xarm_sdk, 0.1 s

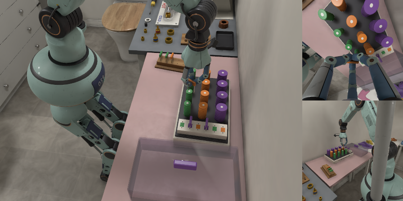R 482 -136 178, -4 0 -100, 39 -92 -2, 4, tips 0 -8 145, 6 2 145, -14 7 146. Base. Camera 499 -810 814, -17 65 -74, 98 18 -7
arm.set_servo_cartesian([482.4, -136.0, 177.5, -179.1, 2.0, 23.0])
arm.set_gripper_position(22)
arm.move_thumb(0.0, -8.2, 145.1)
arm.move_index(5.6, 2.2, 144.9)
arm.move_middle(-13.6, 7.2, 145.5)
base.move(0.0, 0.0, 0.0)

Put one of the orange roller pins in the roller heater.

arm.set_servo_cartesian([492.7, -170.3, 176.9, -179.5, 2.5, 7.1])
arm.set_gripper_position(0)
arm.move_thumb(0.0, -1.1, 141.5)
arm.move_index(-5.3, -3.2, 137.6)
arm.move_middle(-1.2, 1.1, 138.8)
